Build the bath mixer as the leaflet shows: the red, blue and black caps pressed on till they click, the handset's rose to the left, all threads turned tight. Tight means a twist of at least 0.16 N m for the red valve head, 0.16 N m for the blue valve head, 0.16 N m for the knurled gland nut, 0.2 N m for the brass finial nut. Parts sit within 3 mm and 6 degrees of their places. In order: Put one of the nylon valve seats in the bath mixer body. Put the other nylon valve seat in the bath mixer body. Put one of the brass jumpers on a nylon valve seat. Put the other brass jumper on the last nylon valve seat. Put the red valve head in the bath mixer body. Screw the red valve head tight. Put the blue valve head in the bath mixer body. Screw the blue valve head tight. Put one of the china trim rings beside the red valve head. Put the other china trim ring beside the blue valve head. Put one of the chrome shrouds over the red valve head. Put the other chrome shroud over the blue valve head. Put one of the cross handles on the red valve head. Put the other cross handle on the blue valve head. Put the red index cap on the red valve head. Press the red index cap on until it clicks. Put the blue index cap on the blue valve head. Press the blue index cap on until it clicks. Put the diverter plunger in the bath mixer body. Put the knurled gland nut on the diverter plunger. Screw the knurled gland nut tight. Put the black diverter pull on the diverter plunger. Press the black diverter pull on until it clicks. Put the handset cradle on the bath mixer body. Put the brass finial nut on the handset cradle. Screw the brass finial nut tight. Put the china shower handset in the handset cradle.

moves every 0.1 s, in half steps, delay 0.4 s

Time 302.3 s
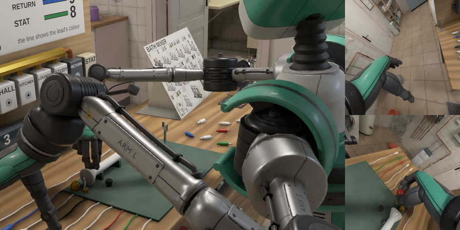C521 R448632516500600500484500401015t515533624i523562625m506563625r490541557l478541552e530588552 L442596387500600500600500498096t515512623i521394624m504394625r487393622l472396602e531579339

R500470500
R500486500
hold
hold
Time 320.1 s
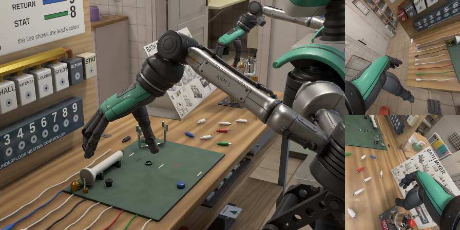C521 R548615666500600501402500482036t515521625i523572625m506573625r490541566l478539559e647579639 L474596448500600500600500498096t515512623i521394624m504394625r487393622l472396602e563579401

R467498399497510501500
R467498399497508501500e471500512
R467498399500508500500
R465498398500510500500
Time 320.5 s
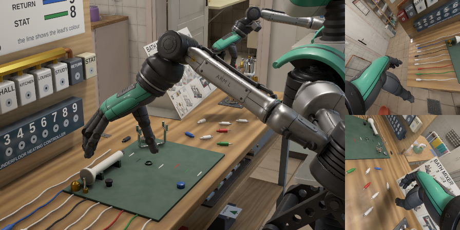C521 R541615644500600501401500488036t515521625i523572625m506573625r490541566l478539559e646579640 L474596448500600500600500498096t515512623i521394624m504394625r487393622l472396602e563579401

R466500396500510500500
R468498397500508500500
R467496399499508502500
R467498399499510502500e405504501
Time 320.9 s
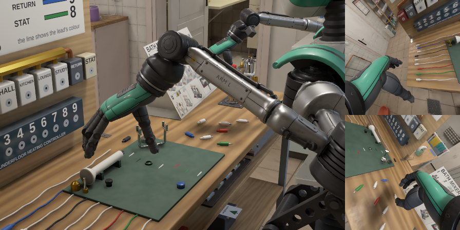C521 R534614622500600501400500495036t515521625i523572625m506573625r490541566l478539559e637580642 L474596448500600500600500498096t515512623i521394624m504394625r487393622l472396602e563579401

R468500397500510500500e395498494
R466498396500508500500
R466500396500508500500
R467498399499510502500
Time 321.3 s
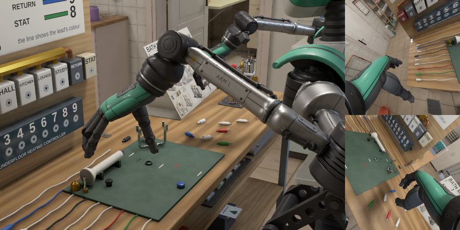C521 R527614600500600501400500501036t515521625i523572625m506573625r490541566l478539559e619582644 L474596448500600500600500498096t515512623i521394624m504394625r487393622l472396602e563579401

R469498399500510500500
R468498397500508500500e389488443
R468498397500508500500e397484435
R467498399499510502500e406488428
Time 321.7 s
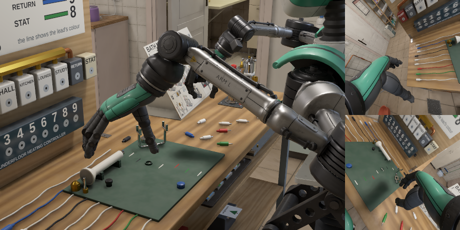C521 R518614575500600501400500509036t515521625i523572625m506573625r490541566l478539559e594582639 L474596448500600500600500498096t515512623i521394624m504394625r487393622l472396602e563579401

R469502399499510502500e415492421
R469508399499508502500e424494416
R472522407500508500500e438500419
R474538419500506500500
